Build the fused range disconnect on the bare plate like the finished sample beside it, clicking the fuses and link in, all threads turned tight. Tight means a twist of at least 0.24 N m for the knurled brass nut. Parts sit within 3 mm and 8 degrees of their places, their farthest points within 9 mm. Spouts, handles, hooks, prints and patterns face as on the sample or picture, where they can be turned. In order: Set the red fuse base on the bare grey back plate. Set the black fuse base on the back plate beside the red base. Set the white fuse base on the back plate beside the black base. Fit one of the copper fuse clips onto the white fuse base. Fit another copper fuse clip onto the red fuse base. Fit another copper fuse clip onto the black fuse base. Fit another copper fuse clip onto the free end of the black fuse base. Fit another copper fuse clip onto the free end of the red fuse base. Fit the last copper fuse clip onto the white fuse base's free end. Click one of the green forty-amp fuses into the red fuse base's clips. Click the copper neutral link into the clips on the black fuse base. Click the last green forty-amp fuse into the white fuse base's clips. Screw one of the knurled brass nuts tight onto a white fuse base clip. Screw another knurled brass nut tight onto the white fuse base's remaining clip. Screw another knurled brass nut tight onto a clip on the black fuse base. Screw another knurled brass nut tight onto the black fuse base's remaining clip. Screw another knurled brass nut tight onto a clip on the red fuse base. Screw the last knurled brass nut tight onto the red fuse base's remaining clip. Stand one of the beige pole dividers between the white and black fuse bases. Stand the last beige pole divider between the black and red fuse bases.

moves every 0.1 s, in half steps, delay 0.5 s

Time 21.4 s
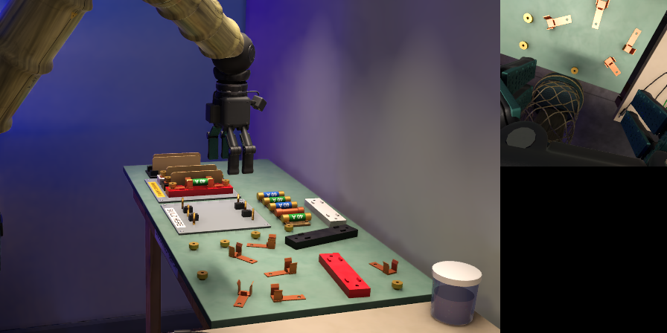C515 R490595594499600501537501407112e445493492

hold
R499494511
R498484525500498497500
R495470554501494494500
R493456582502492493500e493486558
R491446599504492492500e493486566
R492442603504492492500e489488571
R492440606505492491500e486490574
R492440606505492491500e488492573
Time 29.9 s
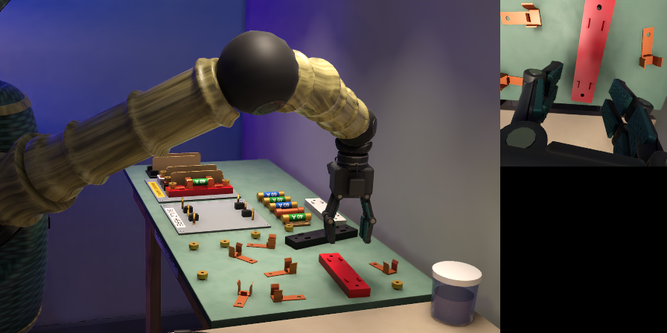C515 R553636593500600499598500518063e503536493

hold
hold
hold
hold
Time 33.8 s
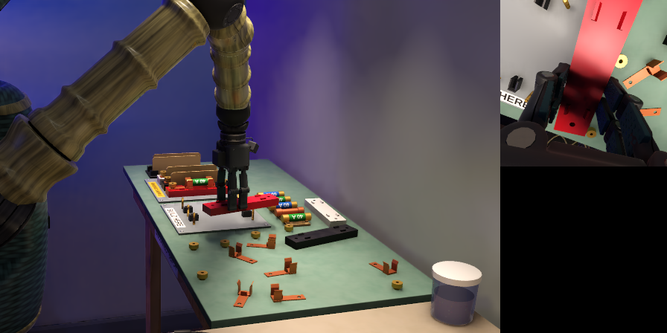C515 R487635668500600499543499410046e479510570

R498502501
hold
hold
hold
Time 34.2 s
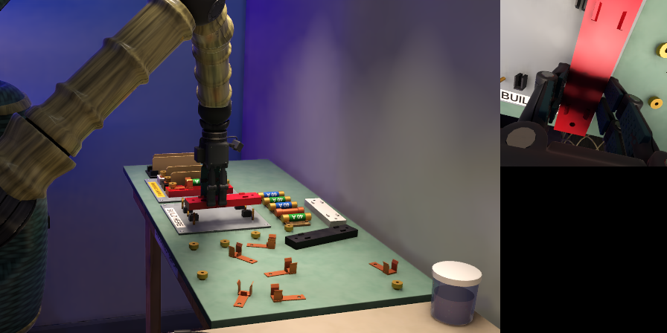C515 R478639677500600500531500405046e473510580

hold
R502500499
R504504499e509506498
R504508499
R503508497
R500508500
R498508501
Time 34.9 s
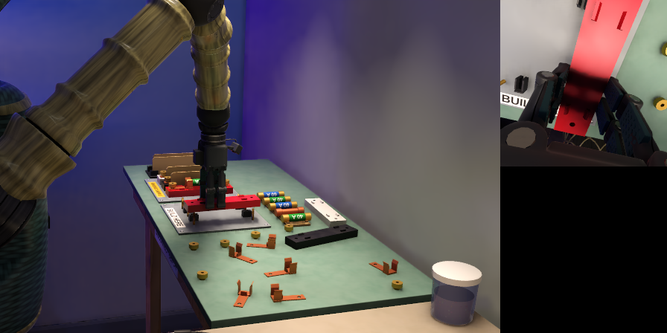C515 R478639677500600500531500405046e473510581

R500510500
R499510498
R499510498
R500508500
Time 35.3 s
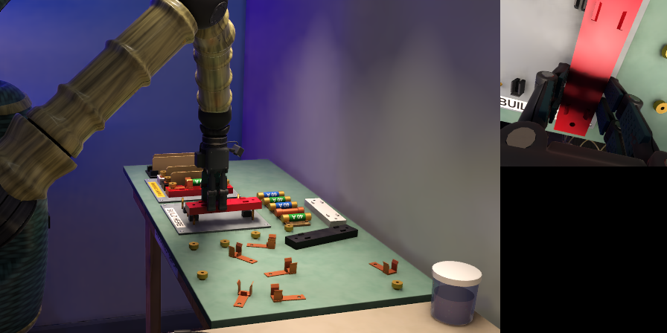C515 R479641677500600500531500405046e474512581

R500508500
R500508500
R499510498
R499510498
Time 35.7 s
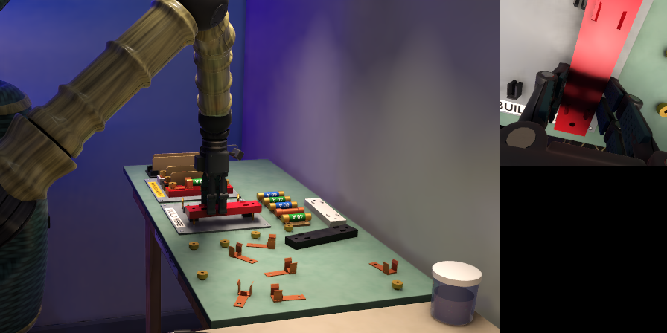C515 R479644677500600500531500405046e474513582

R500508500
R498508501
R498508501
R499510498
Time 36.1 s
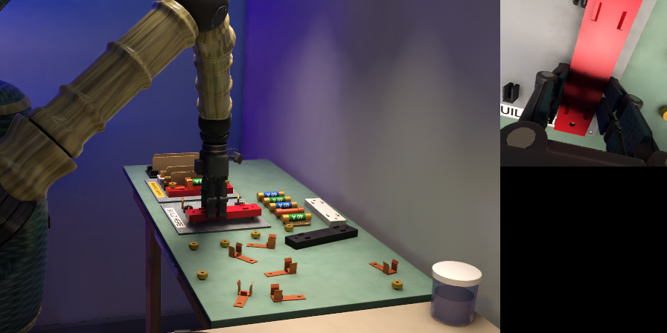C515 R479646677500600500531500405046e474514583

R499508498
R500498500
hold
hold
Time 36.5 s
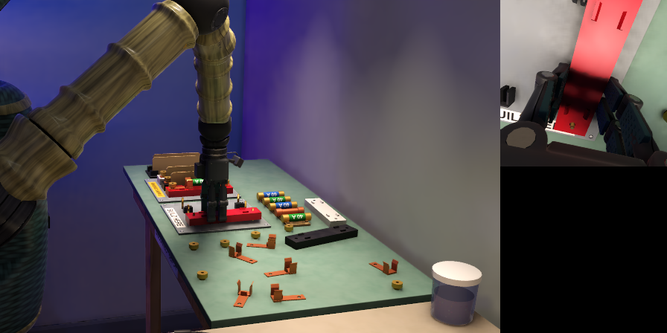C515 R479649677500600500531500405046e475515585

hold
hold
hold
R498500501500500500510
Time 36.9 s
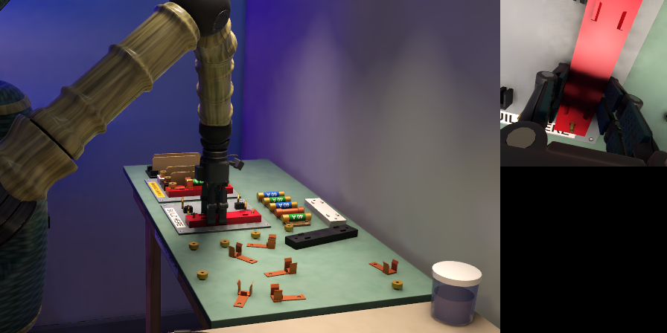C515 R479649677500600500531500405046e475515585

R498500501500500500505
R500498500
hold
hold
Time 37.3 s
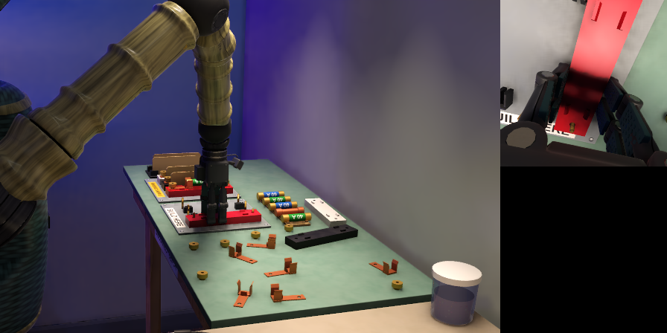C515 R479649677500600500531500405046e475515585

R500488500
R502472499500500500511
R521458491500496500500
R552452478500494500500
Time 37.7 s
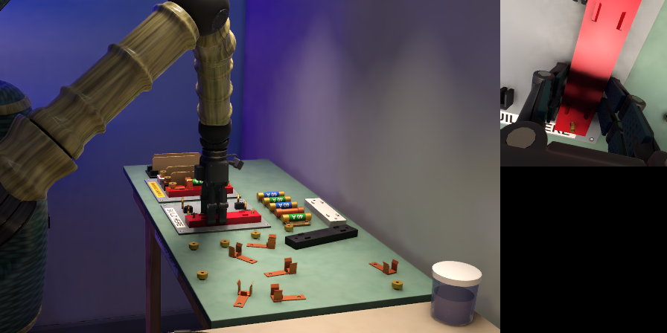C515 R479649677500600500531500405051e475515585

R582464468500492500500e539502444
R600484461500490500500e550518445
R607498460500488500500e553528448
R609500459499486498500e550530451
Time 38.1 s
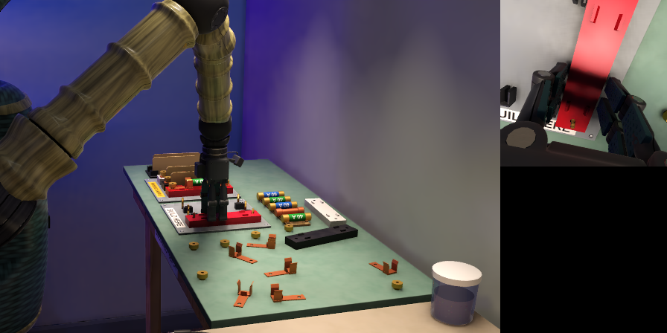C515 R481644676500600500533500405063e475513582

R608500457499486498500e546530452
R606500458500486500500e542532454
R603500458500488500500e539532457
R600500461499490498500e536532462
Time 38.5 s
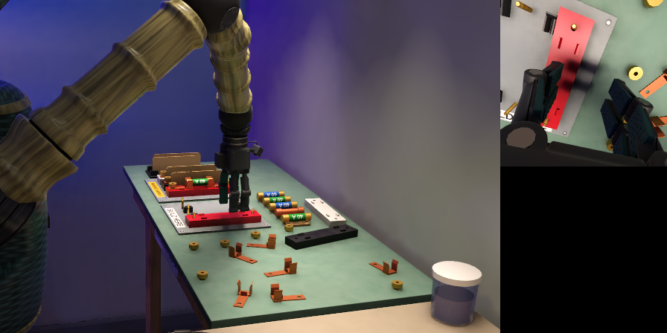C515 R498639669500600500538500408062e484516570

R586508465499492498500
R569516474499492498500
R544522484
R520522493
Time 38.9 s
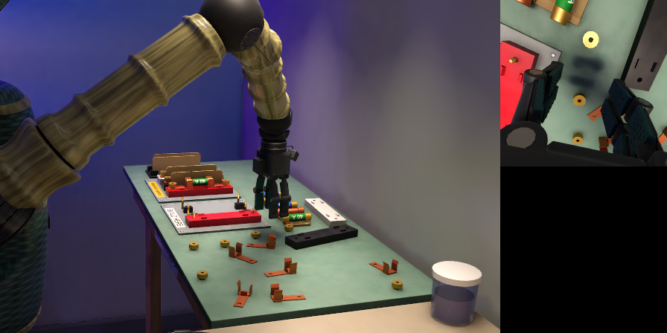C515 R522639660499600500548501412062e494523559

R506516498502498499500
R500506500
hold
hold
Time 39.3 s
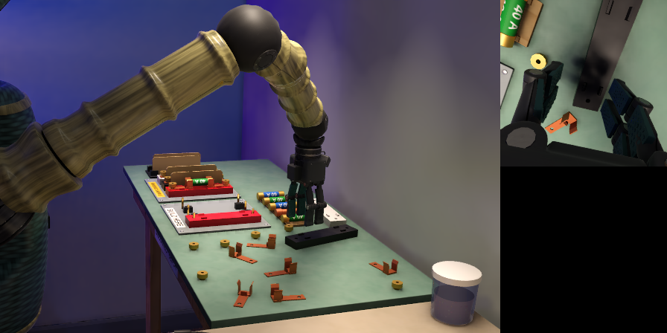C515 R539642653500600500553500415062e500529555

hold
hold
R503512500500502500500
R507526502
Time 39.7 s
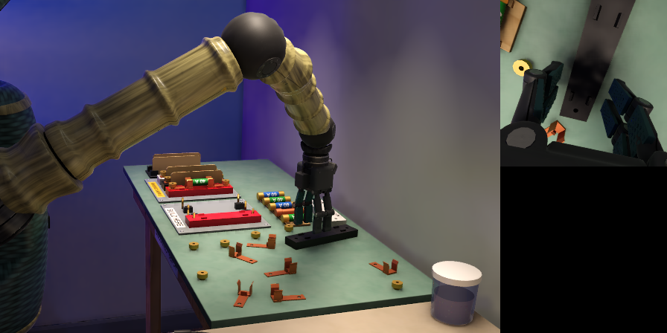C515 R541645653500600500554500416062e501530555

R507534502
R503530500500500500479
R500518500e507512502
R498508501e506508501
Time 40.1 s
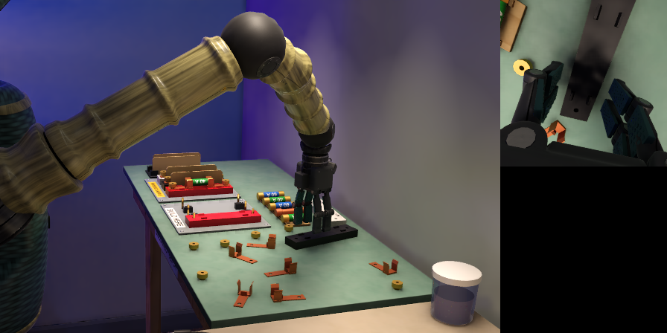C515 R541645653500600501554500416062e501531555

Re501504502
hold
R500502500500500500494
hold
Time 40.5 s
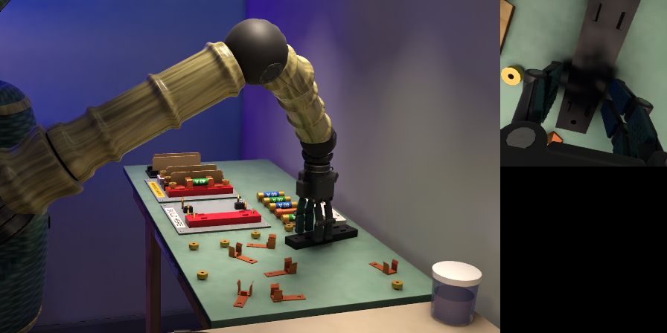C515 R542651653500600500554500416050e502534557

R500500500
R499486498
R494466502500502500500
R474440516500504500500
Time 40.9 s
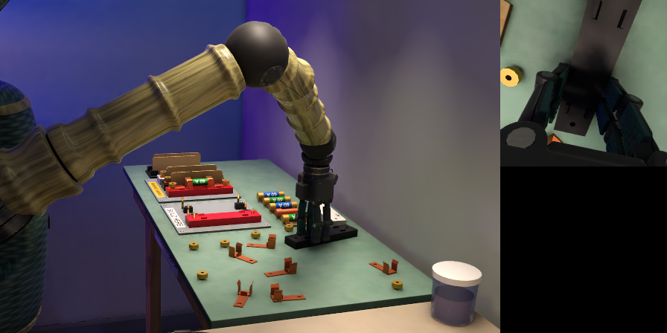C515 R542651653500600500553500415046e502534557

R449426529499506498500e471456509
R425440544499508498500
R409464553500508500500
R402484558500510500500
R398492559502510499500e461474550
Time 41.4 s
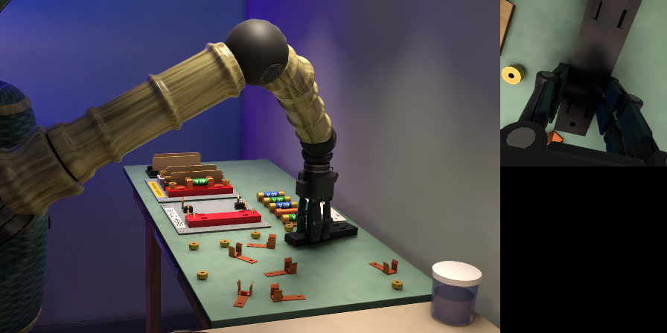C515 R540645654499600500552501415046e500530557

R398496559503510500500
R400498558501512502500
R398498559500512500500
R397498560500510500500e452486558
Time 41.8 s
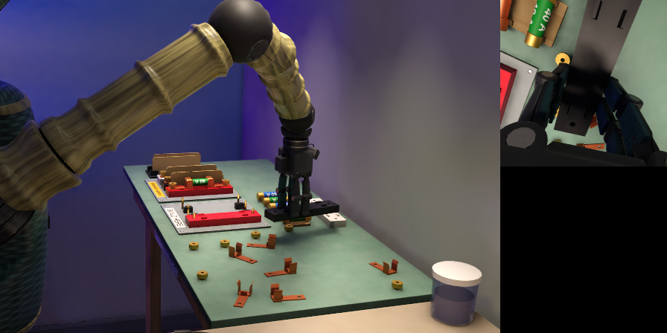C515 R521636665500600499546499411046e491521565

R400496558500510500500e455490553
R410498552501508502500
R422504544503506500500
R439510536502504499500
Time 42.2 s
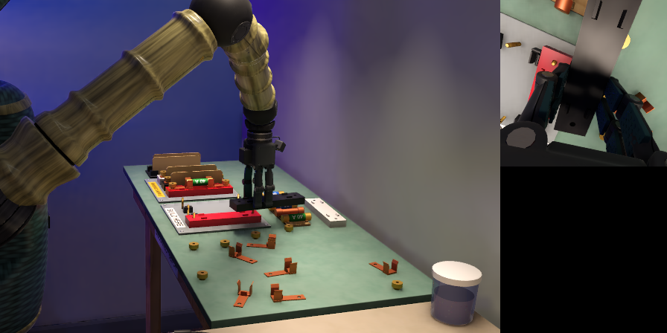C515 R502636676500600500539500408046e481516577

R461516522
R482518510500502500500
R494510502
hold
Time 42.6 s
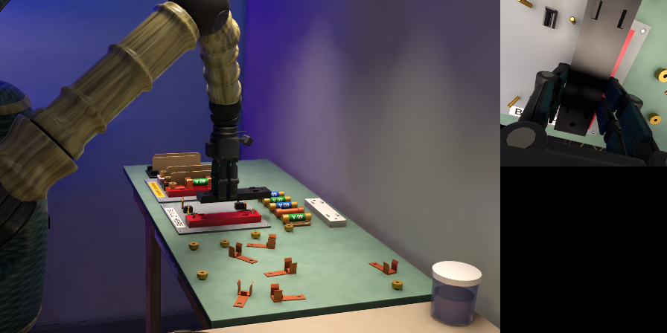C515 R481636688500600500533500406046e471515588

R500498500
hold
hold
hold
